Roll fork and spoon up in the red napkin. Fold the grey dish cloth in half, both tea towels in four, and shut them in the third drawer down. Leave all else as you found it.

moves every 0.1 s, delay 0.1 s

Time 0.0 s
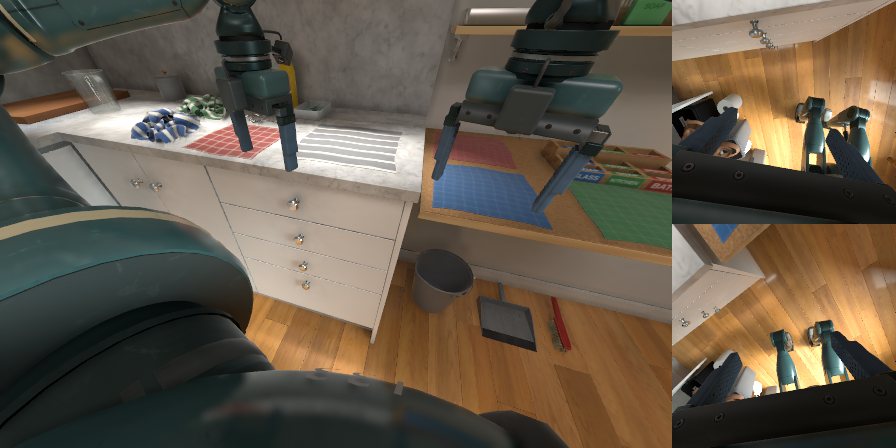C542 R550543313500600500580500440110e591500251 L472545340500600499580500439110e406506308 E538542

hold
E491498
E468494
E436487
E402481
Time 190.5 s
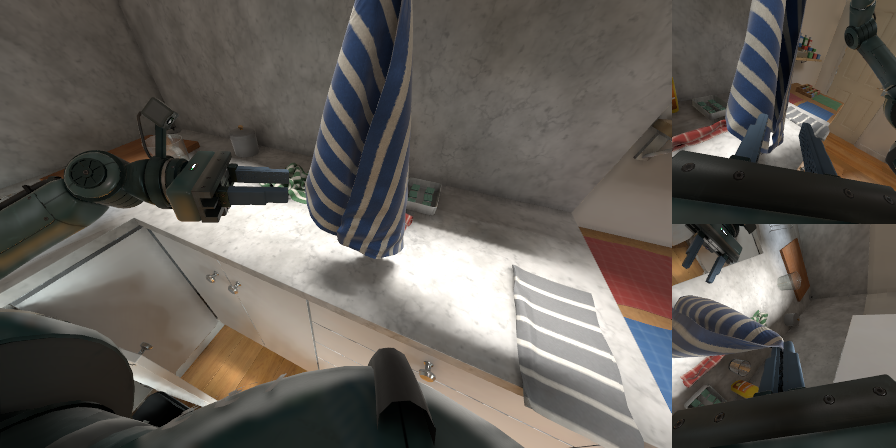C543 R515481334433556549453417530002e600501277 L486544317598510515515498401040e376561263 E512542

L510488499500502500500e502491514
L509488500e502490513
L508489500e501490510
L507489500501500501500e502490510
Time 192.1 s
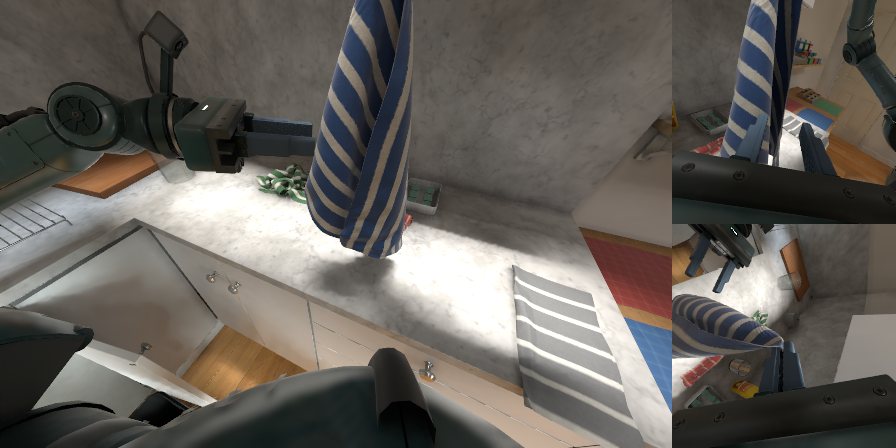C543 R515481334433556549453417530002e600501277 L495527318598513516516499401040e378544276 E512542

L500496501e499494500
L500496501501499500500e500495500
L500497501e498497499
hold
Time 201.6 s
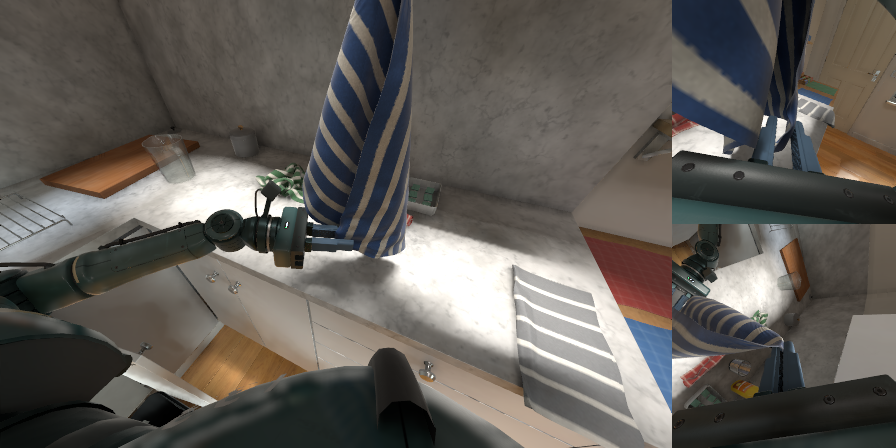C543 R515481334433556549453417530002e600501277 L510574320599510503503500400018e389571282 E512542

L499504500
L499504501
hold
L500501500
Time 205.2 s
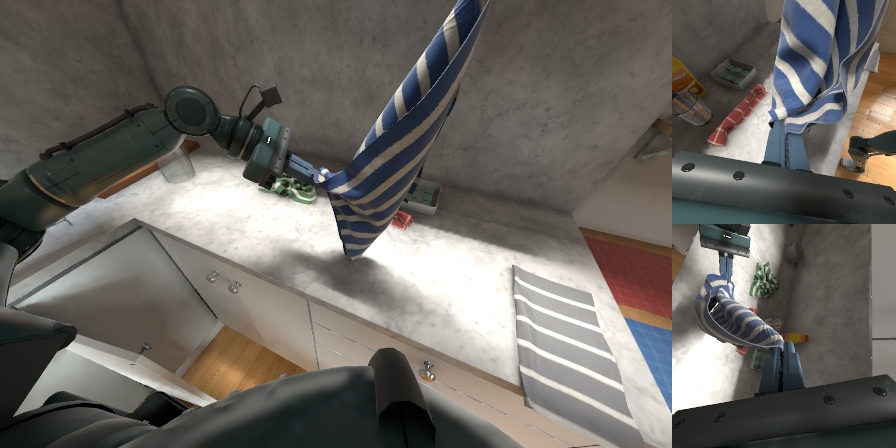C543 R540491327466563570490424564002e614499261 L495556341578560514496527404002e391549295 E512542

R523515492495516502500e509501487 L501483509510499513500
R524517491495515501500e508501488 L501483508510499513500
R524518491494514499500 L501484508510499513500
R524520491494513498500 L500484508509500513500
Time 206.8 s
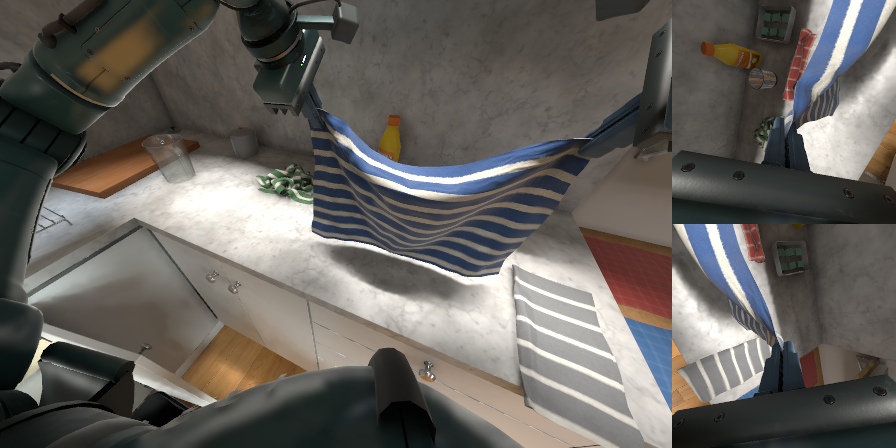C543 R577530314522581555532441574002e627508247 L494534351527581552468558425002e413524310 E512542

hold
hold
hold
hold
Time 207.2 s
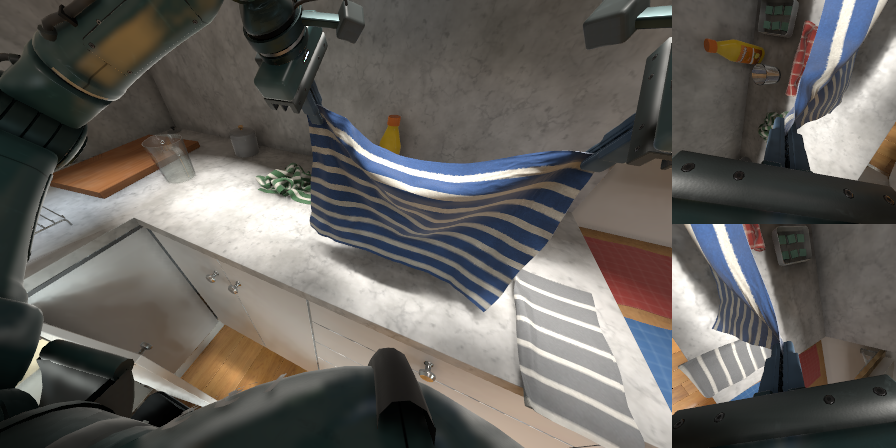C543 R579533313525581553533442574002e628509247 L494533352524581554467559426002e415522311 E512542

hold
hold
hold
hold
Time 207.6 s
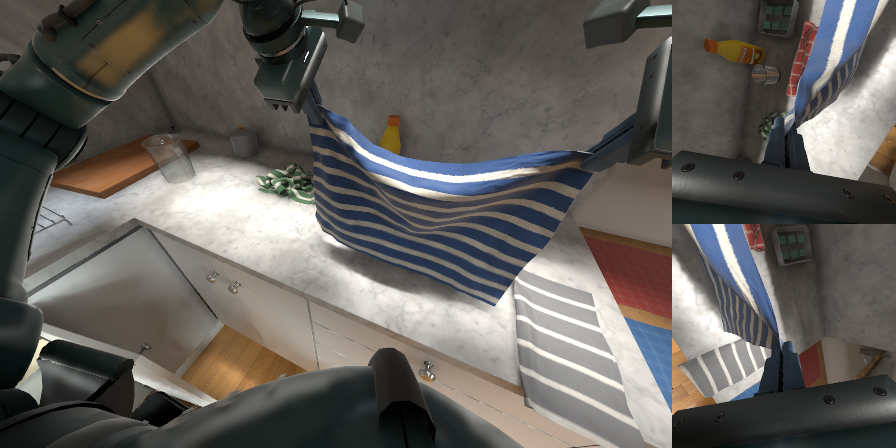C543 R579533313525581553533442574002e628509247 L494533352524581554467559426002e415522311 E512542

hold
hold
hold
hold
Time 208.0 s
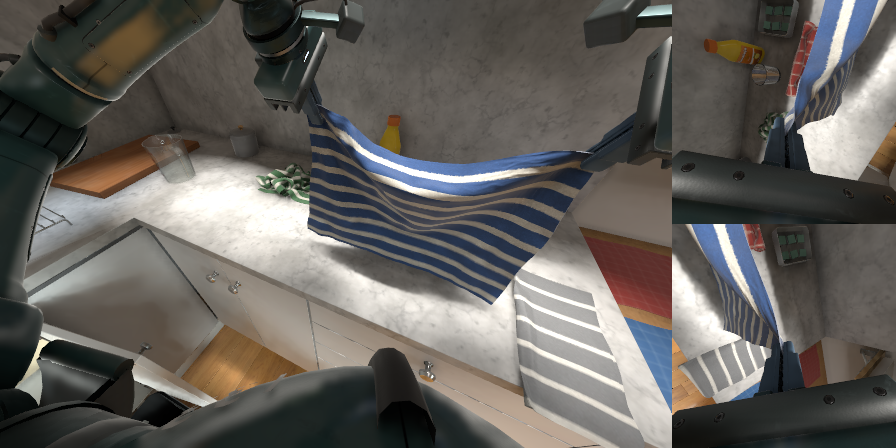C543 R579533313525581553533442574002e628509247 L494533352524581554467559426002e415522311 E512542

hold
hold
hold
hold
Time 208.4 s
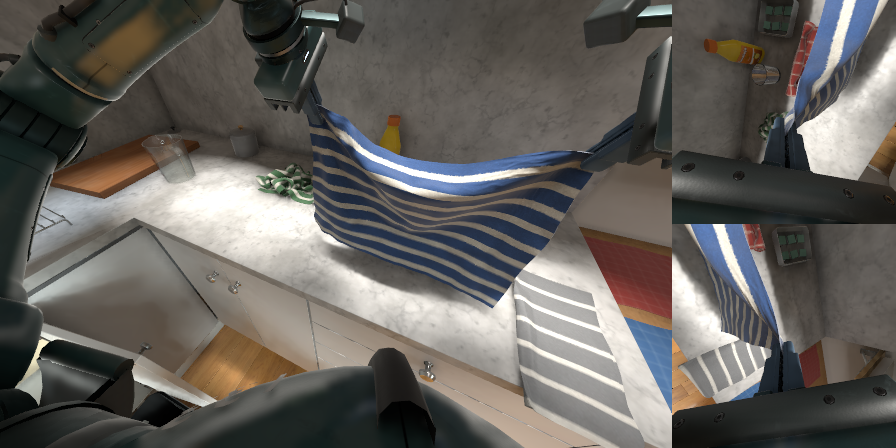C543 R579533313525581553533442574002e628509247 L494533352524581554467559426002e415522311 E512542

hold
R500495500e500495498 L500495500e499492499
R500487500e500487498 L500487500e499485499
R500479500e500481499 L500479499e500480499
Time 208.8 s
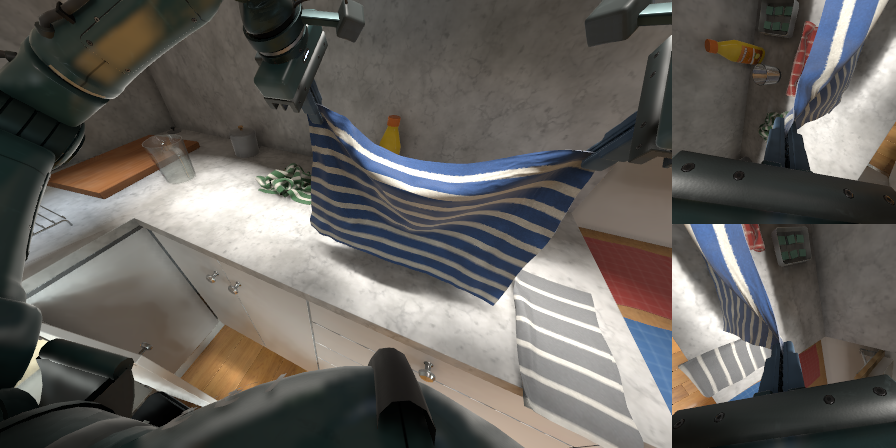C543 R579532313525581553533442574002e628510247 L494532352524581554467559426002e414522310 E512542

R500475500e500479500 L500476499e501478500
R500478500e500480500 L500478500e501479500
R500480500e501481499 L500480500e500481500
R500482500e501482499 L500482500e500482500
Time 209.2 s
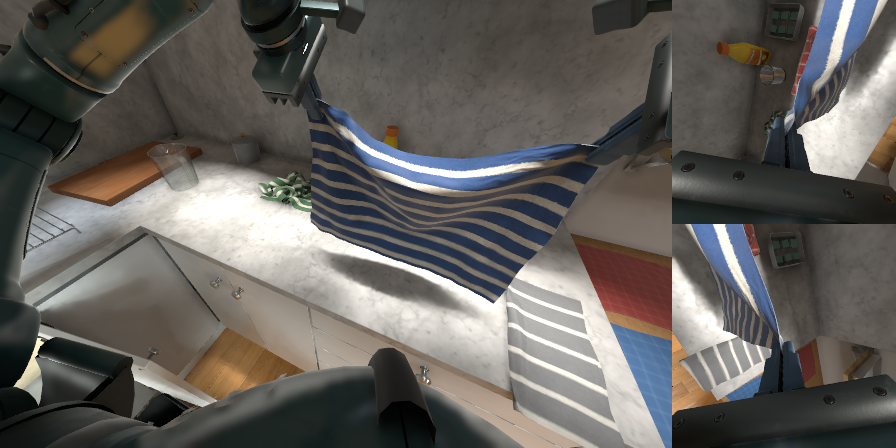C543 R579531313525581553533442574002e627509247 L494531351524581554467559426002e415521310 E512542

R500482500e501482500 L500482500e500482500
R500484500e501482499 L500484500e499482500
R500490500e502485499 L500490500e498486500
hold
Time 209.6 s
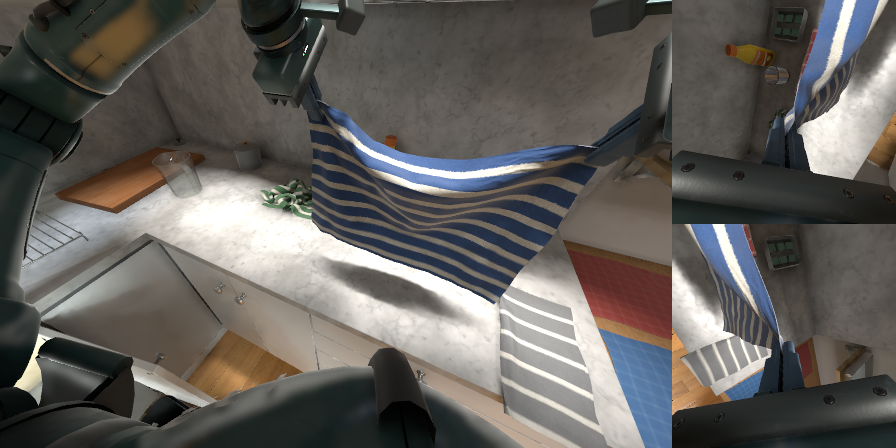C543 R579531313525581553533442574002e627509247 L494531351524581554467559426002e415521310 E512542

hold
hold
hold
hold
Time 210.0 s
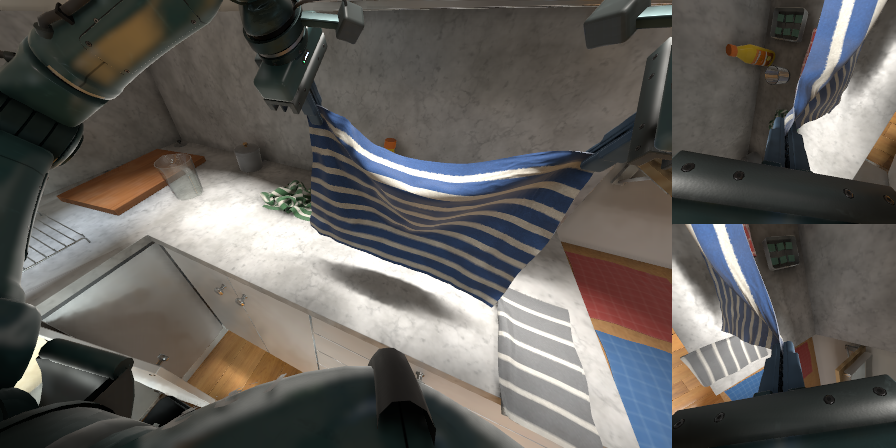C543 R579533313525581553533442574002e628509247 L494533351524581554467559426002e414521310 E512542

L500499500
hold
B498501497
B489502484
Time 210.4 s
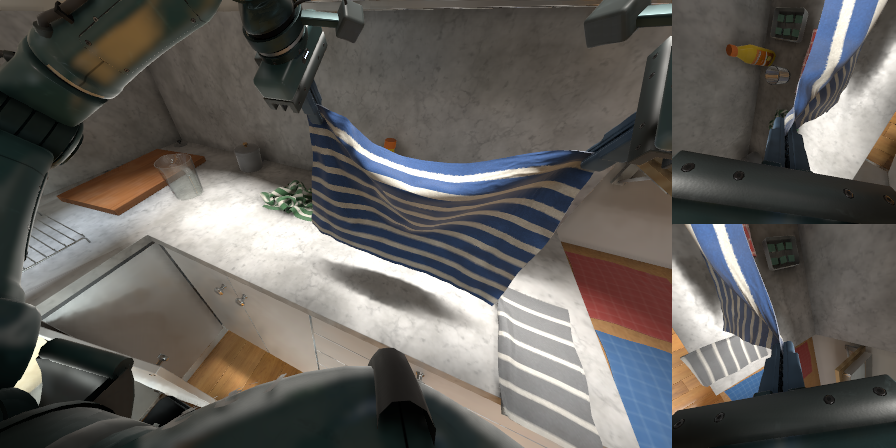C543 R579532313525581553533442574002e628509247 L494533351524581554467559426002e414521310 E512542

B476503467
B467504454
B465504452
R500499499 B472503461
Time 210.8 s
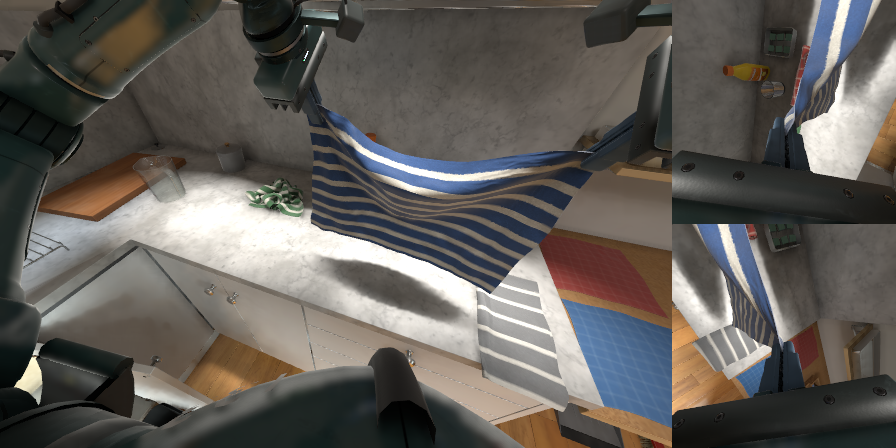C543 R579532313525581553533442574002e627509251 L494532352524581554467559426002e413521311 E512542

R499500503500500500500 B486501479
hold
hold
hold
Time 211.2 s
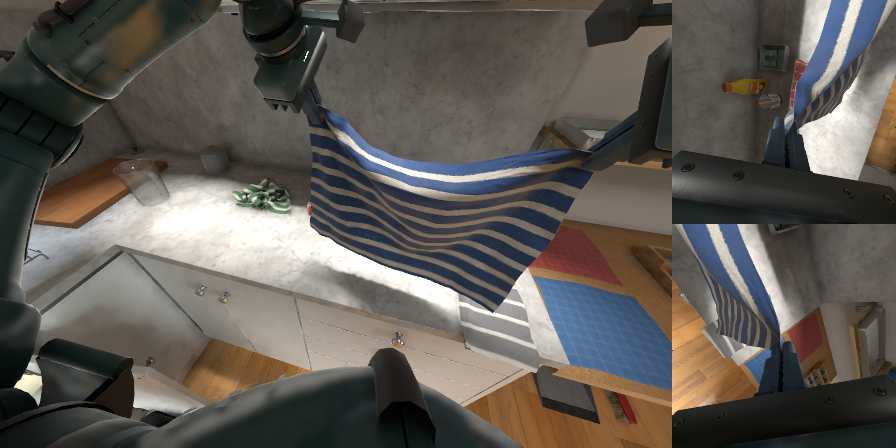C543 R579532313525581553533441574002e628509246 L494533351524581554467559426002e414521310 E512542

hold
hold
hold
hold
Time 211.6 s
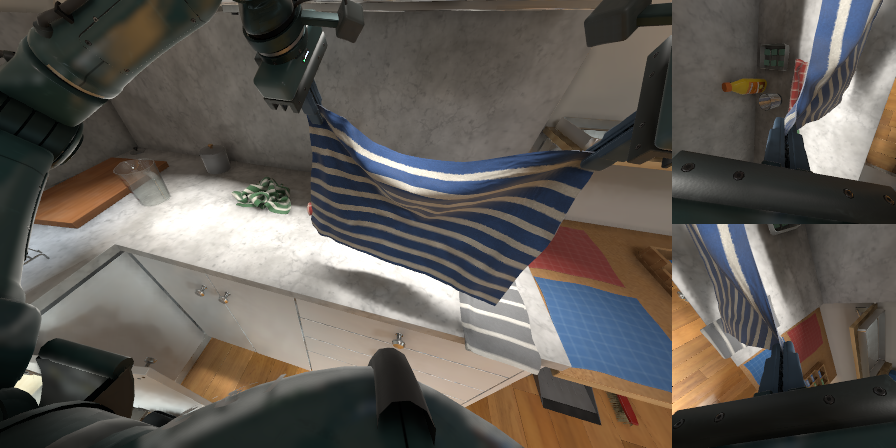C543 R579532313525581553533441574002e628509247 L494533351524581554467559426002e414521310 E512542

hold
R500500499
hold
hold
